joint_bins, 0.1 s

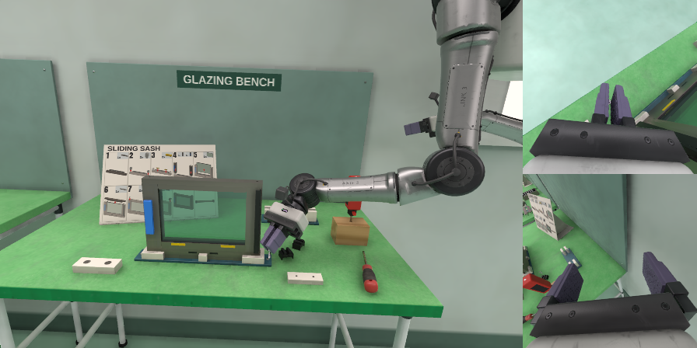R joints -20 31 -33 140 -18 -41 -148, 329 -116 366, 85 40 -34, 42 -91 0, 94. L joints -13 3 35 87 -43 -67 -92, 187 588 115, -23 75 -62, 96 29 0, 8. Torso joints 682. Base. Camera -320 907 455, 84 -48 -26, -49 -87 4

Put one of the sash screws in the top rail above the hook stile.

128 128 128 128 128 128 128 255 124 129 127 145 133 121 116 0 128 128 128 128
